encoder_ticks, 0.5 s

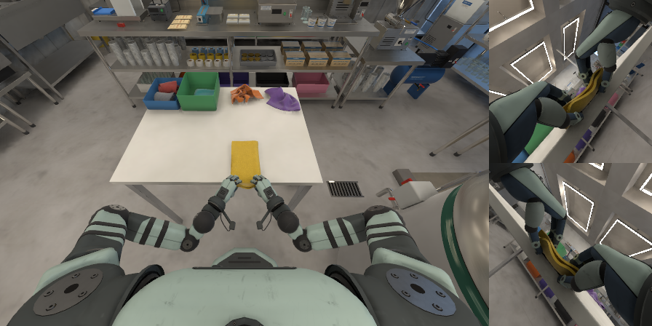R joints 47 40 62 119 -71 24 -149, 428 -38 812, 66 36 -66, 58 32 75, 7, tips 13 28 105, 18 48 107, 3 48 106, -10 44 103. L joints 46 38 62 118 -71 25 -150, 426 26 813, 65 -37 -66, -58 32 -75, 7, tips 13 -28 105, 18 -48 106, 3 -48 106, -10 -45 103. Torso joints 691. Base. Head 0 56. Camera 124 0 1412, 56 0 -83, 0 -100 0
2577,2502,2749,3397,1237,2319,347,7,13,28,105,18,48,107,3,48,106,-10,44,103,2576,2481,2753,3395,1238,2332,342,7,13,-28,105,18,-48,106,3,-48,106,-10,-45,103,691,0,0,2048,2048,2685

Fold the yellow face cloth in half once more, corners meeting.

2565,2509,2766,3404,1248,2316,341,0,12,34,104,18,40,105,3,39,105,-10,38,103,2577,2484,2752,3400,1237,2333,339,0,13,-36,103,17,-38,103,3,-41,105,-10,-39,102,691,0,0,2048,2048,2686
